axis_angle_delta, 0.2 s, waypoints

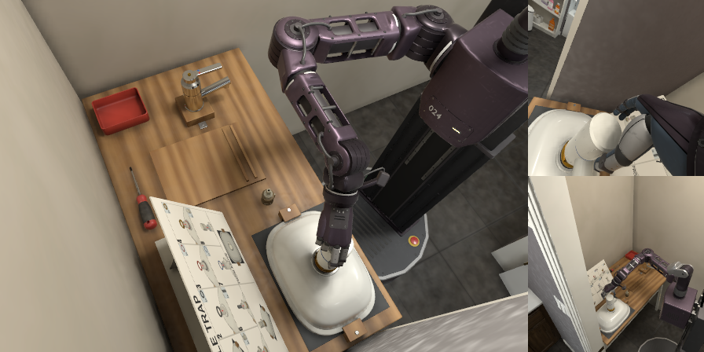R 499 45 245, 2 7 -100, 71 70 7, 68, tips 12 -2 104, 20 79 105, 5 79 105, -8 34 55, -18 33 50. Camera 792 102 1021, -32 -31 -90, -77 63 6

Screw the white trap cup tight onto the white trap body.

position: -0.9 0.5 -0.2; rotation: -0.65 0.14 0.75 6.7; gripper: 6.7; thumb: 0.1 0.1 0.0; index: 0.0 0.0 0.0; middle: 0.0 0.0 0.0; ring: 0.0 0.0 0.0; little: 0.0 0.0 -0.1
